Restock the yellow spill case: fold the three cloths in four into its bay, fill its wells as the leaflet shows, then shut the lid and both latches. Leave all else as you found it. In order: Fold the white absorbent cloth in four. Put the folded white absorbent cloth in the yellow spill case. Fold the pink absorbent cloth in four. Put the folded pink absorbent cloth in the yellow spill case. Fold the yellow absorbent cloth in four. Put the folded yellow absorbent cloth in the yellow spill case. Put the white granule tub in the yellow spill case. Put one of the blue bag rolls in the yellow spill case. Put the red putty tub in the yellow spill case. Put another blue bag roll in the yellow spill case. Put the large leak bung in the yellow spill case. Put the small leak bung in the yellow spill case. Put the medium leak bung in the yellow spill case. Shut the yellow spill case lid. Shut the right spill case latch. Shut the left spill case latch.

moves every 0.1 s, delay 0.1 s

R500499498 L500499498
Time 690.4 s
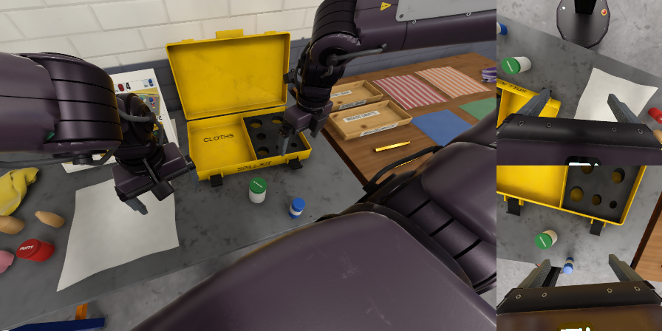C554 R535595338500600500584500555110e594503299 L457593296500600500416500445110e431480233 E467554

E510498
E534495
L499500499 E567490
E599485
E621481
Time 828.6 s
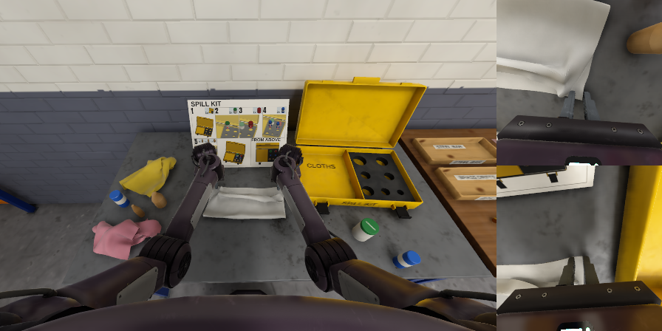C552 R535674356500600501600500501010e545610269 L462673357500600500400500499010e454610270 E500552

hold
R501502499499500499495 L499503497499500501495
L499503497499500501495
R500502498500500500500
R500502498
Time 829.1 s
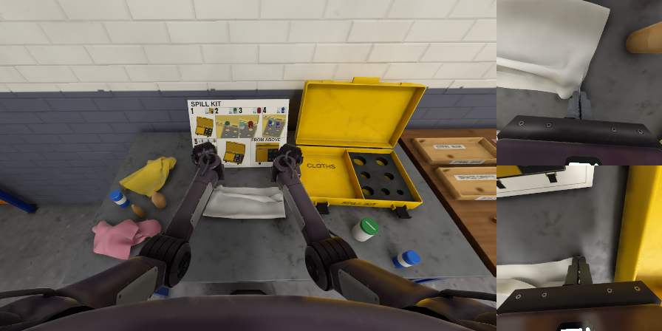C552 R535674356500600501600500501002e545610269 L462673357500600500400500499002e454609271 E500552

hold
hold
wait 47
Le497501499
Le494503496
hold
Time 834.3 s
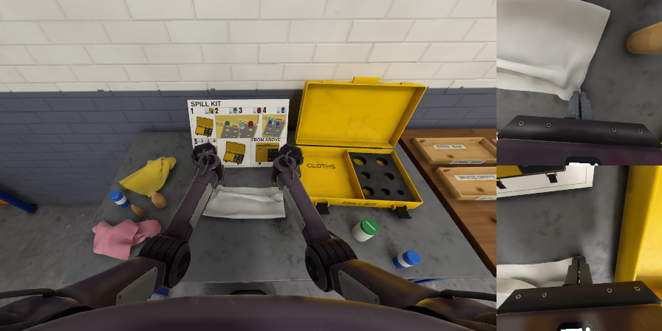C552 R535674356500600501600500501002e545610269 L462673357500600500400500499002e452610269 E500552

Le494503497
hold
Le494501499
hold
hold
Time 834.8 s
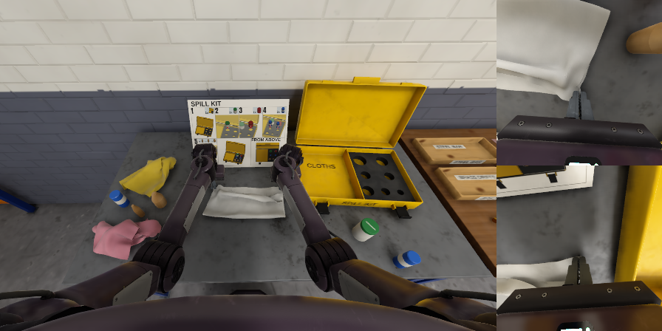C552 R536674356500600501600500501002e545610269 L462673357500600500400499499002e450612268 E500552

Re503501499
Re506503497
hold
Re506502498
hold
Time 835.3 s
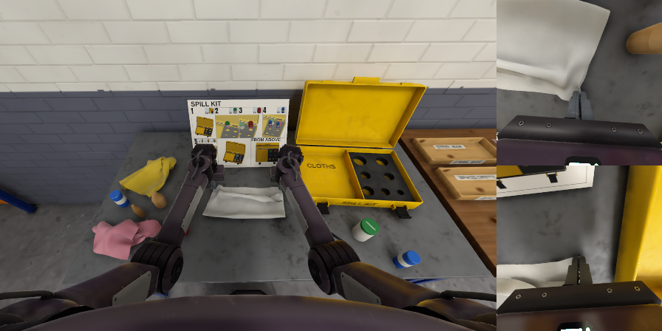C552 R535673356500600501600500501002e548612267 L462673357500600500400500499002e450612268 E500552

Re506502499
R500498498 L499499497501500500500
R499490498501500500500 L500491496
R498484499502500500500 L500484496502500500500
R498480499503500500500 L501480496503500500500
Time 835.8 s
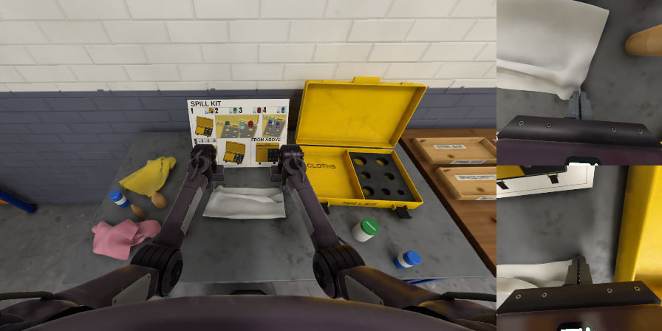C552 R535671356500600502600500501002e550613265 L462671356500600501400500499002e449613265 E500552

R498479498503500500500 L501479496502500500500
R498479499502500500500 L500478497502500500500
R499478500503500500500 L500478498504500500500
R499476501507500501500 L500477498506500500500
R499475499508500501500 L499475498508500499500
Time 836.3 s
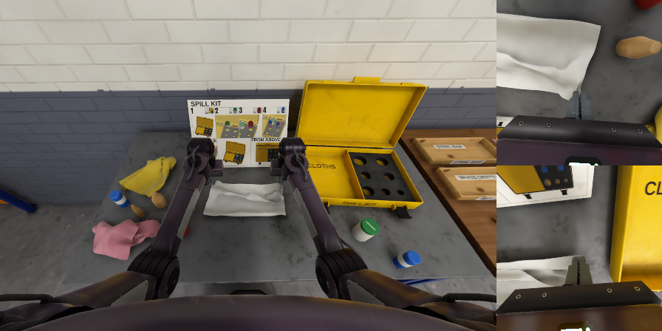C552 R534659356500600508600500501002e551614262 L462659355500600507400500499002e447615261 E500552

R499474498509500501500 L499474498509500499500
R498473498509500501500 L499472498509500499500e501503491
R498471499508500501500e500503492 L499472498508499499500
R499471499508500501500 L498471499508499499500
R500471498509501502500 L498470500509500499500
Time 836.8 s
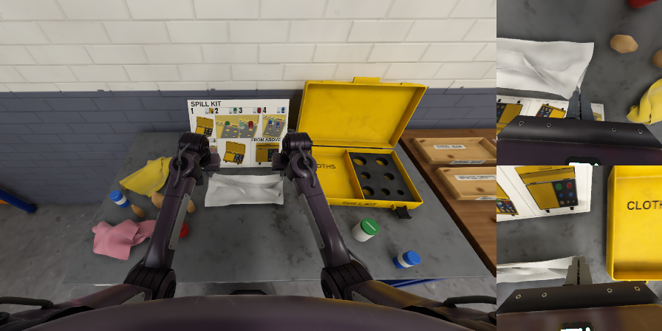C552 R533644356498597524600502501002e553617257 L462644355502597524400502498002e446617256 E500552

R499470498509501502500 L498470499509500499500
R499469499509500501500 L498470498508500499500
R499470499508500501500 L498470499508500499500
R499471500508500501500 L499471501509500499500
R498471501509500501500 L499471502509499499500
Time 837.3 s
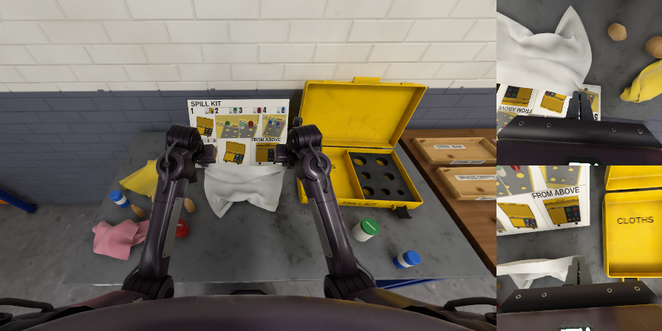C552 R533628356496591540600504501002e555618255 L461628355504592539400504499002e446618253 E500552

R498471502509501502500 L499472501509499498500
R499472502510501502500 L499472502510499498500
R500471502510501502500 L499472503510499498500
R500471503510501502500 L499471503510499498500
R499471505510501503500 L499471504510499498500
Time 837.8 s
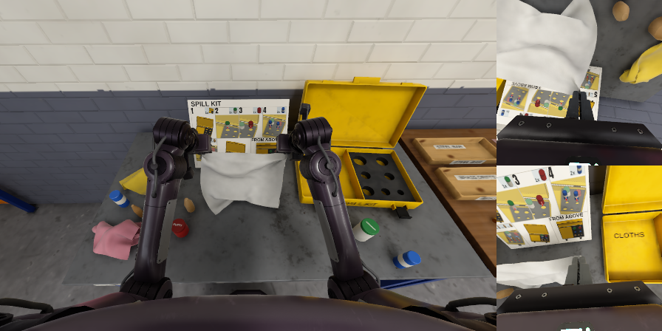C552 R532612357494582556600508500002e557618255 L460612357506583556400508498002e445618253 E500552

R498472505509501503500 L499471505510499498500
R498472505510501502500 L499471505510499498500
R499471505510501502500 L499472505509499498500
R500471505510501502500 L499471506510499498500
R500471506510501502500 L499471506510499498500
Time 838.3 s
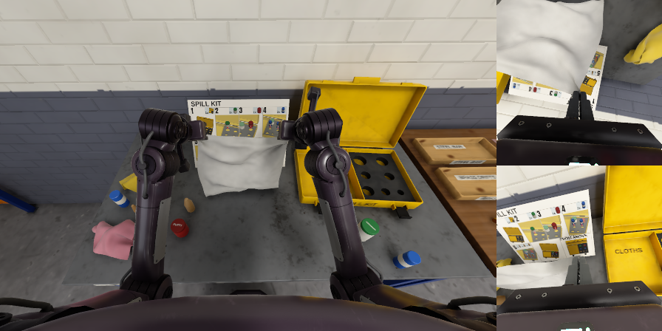C552 R531596361491570571599512500002e559617257 L460597360507571570401512498002e445617255 E500552

R499472506509501502500 L499472506510499498500
R499479505507501502500 L500479505507500498500
R500491502504500501500 L500490502503500499500
R500498499
hold
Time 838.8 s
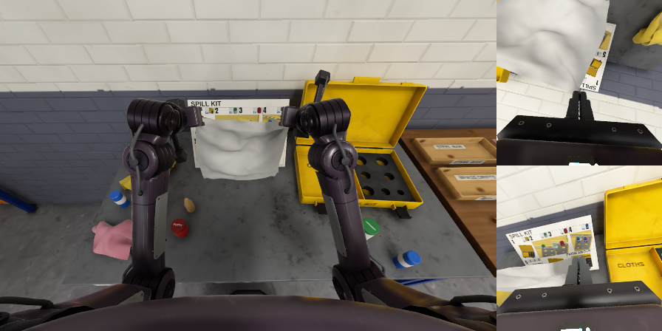C552 R531586364490561579599515501002e560616259 L459586363509562578401515499002e446617257 E500552

hold
hold
hold
hold
hold
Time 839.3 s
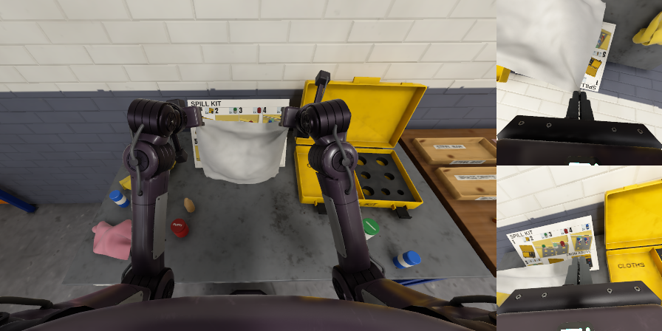C552 R531586364490561579599515501002e560616259 L459587363509562578401515499002e446617257 E500552

hold
hold
hold
hold
hold
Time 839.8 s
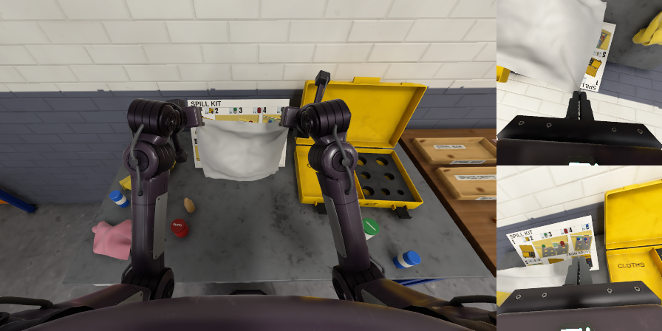C552 R531586364490561579599515501002e560616259 L459587363509562578401515499002e446617257 E500552

hold
hold
hold
hold
hold
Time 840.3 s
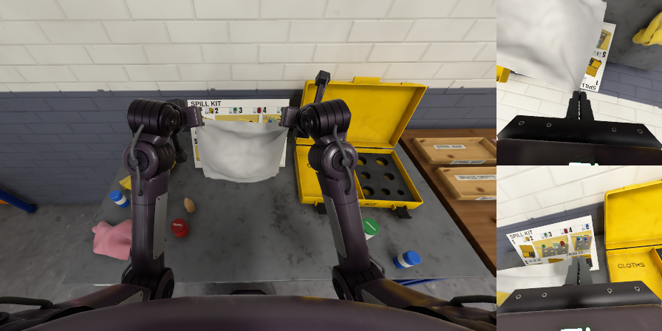C552 R531586364490561579599515501002e560616259 L459587363509562578401515499002e446617257 E500552

hold
hold
hold
hold
hold
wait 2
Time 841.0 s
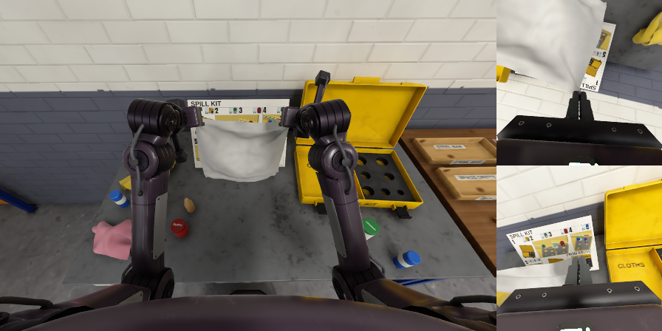C552 R531586364490561579599515501002e560616259 L459587363509562578401515499002e446617257 E500552

hold
hold
hold
hold
hold
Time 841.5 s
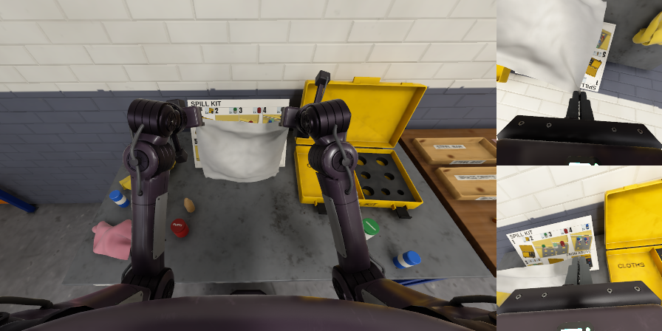C552 R531586364490561579599515501002e560616259 L459587363509562578401515499002e446617257 E500552

hold
hold
hold
hold
hold
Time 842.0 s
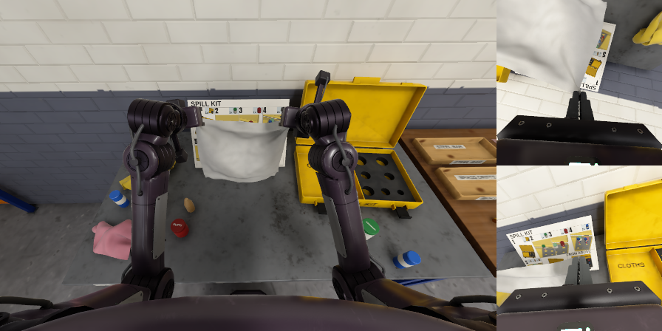C552 R531586364490561579599515501002e560616259 L459587363509562578401515499002e446617257 E500552

hold
hold
hold
R501503499499499498500 L499503498500501502500
R501507498498498496500 L499507498499502504500
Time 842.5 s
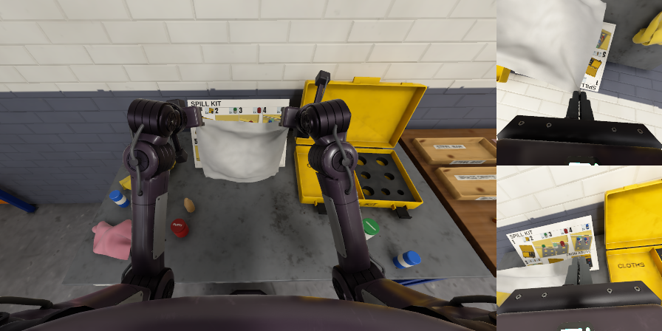C552 R531587364490561579599514501002e560616259 L459587363509562578401515499002e445617256 E500552

R501510497498497496500 L499510497498503504500
R501511497499497496500 L499511497498503504500
R501511497499497496500 L499511496498503504500
R501512495498498496500 L499512495498503504500
R500514491496498496500 L500514492496502504500
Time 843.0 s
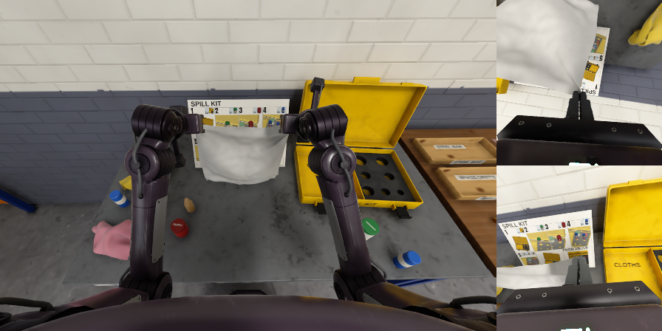C552 R532593363491564576600507506002e561617256 L459593362508565575400507504002e445618253 E500552

R500515487494497496500 L500516487494502504500
R500517481493497496500 L500518481493503504500
R500519476493497496500 L500518476493503504500e505504485
R501519472493497496500 L501519471493503504500e503504481
R501520469493497497500 L501520469493503503500
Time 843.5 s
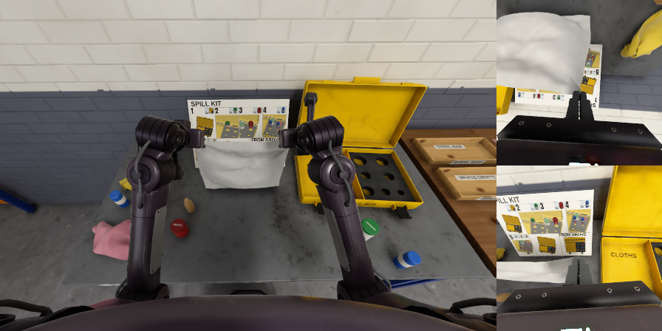C552 R532603353493573568599500511002e562619249 L459603353506574567400500509002e445620246 E500552

R500520469493498496500 L500520470493503503500
R500520471493498496500 L500520471493502504500
R500520474494497497500 L500520473494502504500
R500520475495497498500 L500520475495502502500
R500519474495498498500 L500519474495502502500
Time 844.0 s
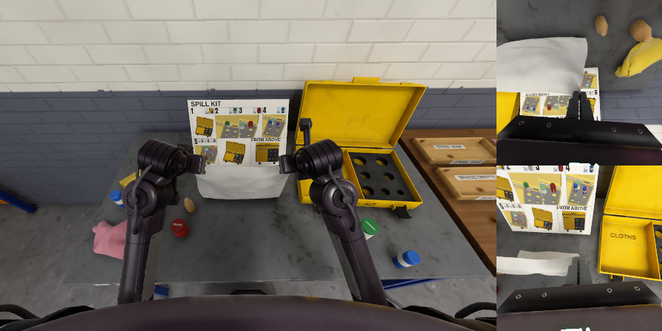C552 R532614338494581558599495516002e566620237 L459614337504582557401495514002e442621232 E500552

R500519473496498498500 L501519474496502502500
R500520474496498497500 L501520474496502502500
R501520474496498497500 L500520474496502502500
R501520474496498498500 L500520474496502502500
R500519474496498498500 L500519474496502502500
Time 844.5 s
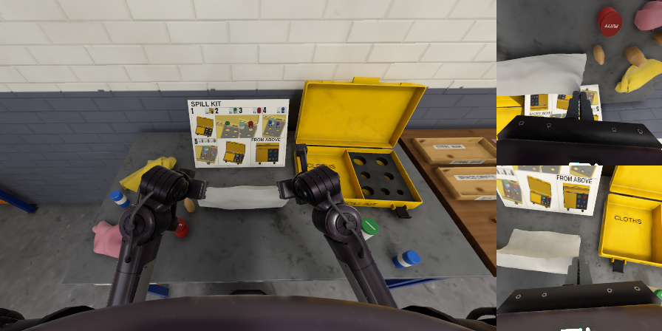C552 R532625324496586551598492520002e575618225 L459626324503586550402493518002e435619218 E500552

R500520473495498498500 L500520473495502502500
R500520473495498498500 L500520473495502502500
R500520473496498498500 L500520473496502502500
R500520473496498498500 L500521473496503502500
R500521472496498498500 L500521473496503502500
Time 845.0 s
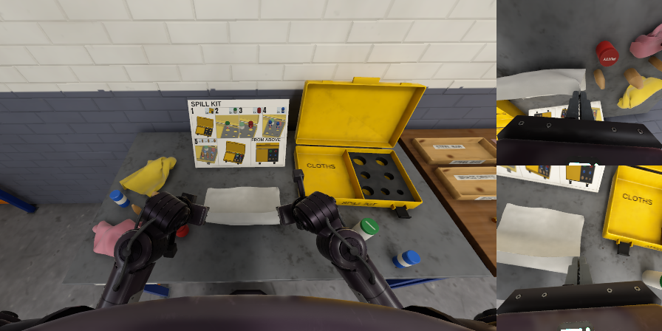C552 R532637310498590544596490525002e586613216 L459637309501590543403490522002e424614206 E500552

R501519474496498498500 L500519474496502502500
R501511484 L500511484
L500503495
hold
R500500500
